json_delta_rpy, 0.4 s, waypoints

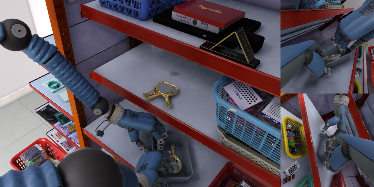R 817 -62 57, 63 -15 -76, 48 84 24, 32, tips 27 46 198, 37 103 200, 7 105 199, -22 105 194. L 849 97 52, 24 -27 -93, -83 45 -35, 32, tips 27 -46 198, 37 -104 200, 7 -104 200, -22 -105 194. Camera 443 -514 974, 38 67 -63, 87 -49 0

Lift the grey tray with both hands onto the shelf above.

{"right": {"position": {"x": 7.1, "y": -2.4, "z": -16.8}, "rotation": {"roll": 0.1, "pitch": -0.1, "yaw": 0.3}, "grip": 0.12, "thumb": {"thumb_x": -0.9, "thumb_y": 6.7, "thumb_z": 0.0}, "index": {"index_x": 0.0, "index_y": -10.1, "index_z": 0.0}, "middle": {"middle_x": 0.0, "middle_y": -6.8, "middle_z": 0.0}, "ring": {"ring_x": 0.0, "ring_y": -8.4, "ring_z": 0.0}}, "left": {"position": {"x": 2.7, "y": -3.4, "z": -14.8}, "rotation": {"roll": 0.1, "pitch": -0.3, "yaw": 0.4}, "grip": 0.11, "thumb": {"thumb_x": -0.9, "thumb_y": -7.7, "thumb_z": 0.0}, "index": {"index_x": 0.0, "index_y": 8.4, "index_z": 0.0}, "middle": {"middle_x": 0.0, "middle_y": 8.4, "middle_z": 0.0}, "ring": {"ring_x": 0.0, "ring_y": 8.4, "ring_z": 0.0}}}
